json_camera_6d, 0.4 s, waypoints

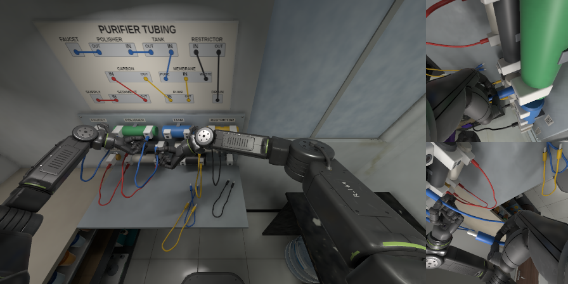R -210 49 505, -97 -7 -22, -18 82 54, 0, tips 15 30 90, 16 44 92, 6 38 53, -9 36 47, -18 35 43. L -288 -8 619, 90 -34 26, -11 -77 -63, 0, tips 13 -40 89, 15 -53 90, 5 -38 53, -9 -36 47, -18 -35 43. Base. Head 0 44. Camera 747, 0 -73 -68
{"right": {"position": [-0.210, 0.049, 0.505], "rotation": [-0.146, -0.564, 0.813, -0.183, 0.823, 0.538], "gripper": 0.000, "thumb": [0.015, 0.030, 0.090], "index": [0.016, 0.044, 0.092], "middle": [0.006, 0.038, 0.053], "ring": [-0.009, 0.036, 0.047], "little": [-0.018, 0.035, 0.043]}, "left": {"position": [-0.288, -0.008, 0.619], "rotation": [-0.413, -0.538, 0.735, -0.107, -0.772, -0.626], "gripper": 0.000, "thumb": [0.013, -0.040, 0.089], "index": [0.015, -0.053, 0.090], "middle": [0.005, -0.038, 0.053], "ring": [-0.009, -0.036, 0.047], "little": [-0.018, -0.035, 0.043]}, "base": [0.000, 0.000, 0.000], "head": [-0.001, 0.759]}

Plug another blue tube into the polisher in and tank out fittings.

{"right": {"position": [-0.222, 0.053, 0.548], "rotation": [0.103, -0.568, 0.816, -0.237, 0.783, 0.575], "gripper": 0.000, "thumb": [0.017, 0.045, 0.082], "index": [0.020, 0.029, 0.081], "middle": [0.006, 0.038, 0.053], "ring": [-0.009, 0.036, 0.047], "little": [-0.018, 0.034, 0.042]}, "left": {"position": [-0.300, -0.002, 0.616], "rotation": [-0.414, -0.542, 0.731, -0.109, -0.768, -0.631], "gripper": 0.000, "thumb": [0.014, -0.028, 0.089], "index": [0.015, -0.052, 0.090], "middle": [0.005, -0.037, 0.060], "ring": [-0.008, -0.034, 0.054], "little": [-0.018, -0.034, 0.047]}, "base": [0.000, 0.000, -0.001], "head": [-0.003, 0.760]}
